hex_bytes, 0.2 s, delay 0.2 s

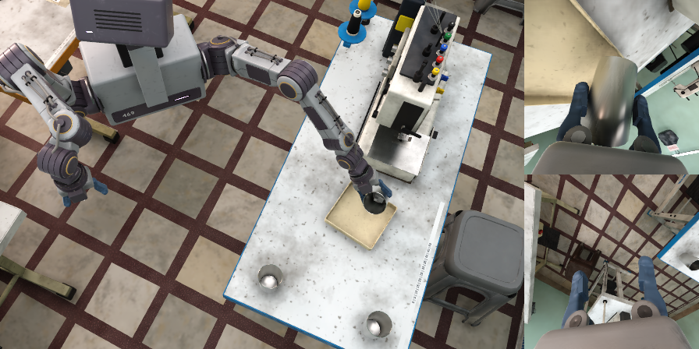R -392 1055 439, 0 100 0, 93 0 37, 72. L 379 1337 560, 56 73 -38, 81 -58 9, 62. Camera 1429, 2 90 43, 100 -2 0

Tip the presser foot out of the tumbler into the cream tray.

8008008008008008000007ED8867F78BB81FB35471
